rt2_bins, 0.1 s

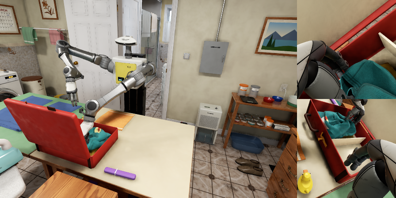R 577 -209 985, 0 0 -100, 79 61 0, 85, tips 10 0 134, 25 102 136, 7 102 135, -11 43 71. L 873 87 885, -3 1 -100, -100 1 3, 41, tips 14 -22 134, 25 -80 135, 7 -79 135, -11 -80 132. Base. Camera 1431 632 1497, -88 -27 -40, -31 95 4

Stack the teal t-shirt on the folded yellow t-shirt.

0 128 128 128 128 128 128 46 128 128 128 128 128 128 128 128 128 128 128 128 128 128 131 128 128 128 153 128 128 128 128 128 128 128 128 128 128 128 128 128 128 128
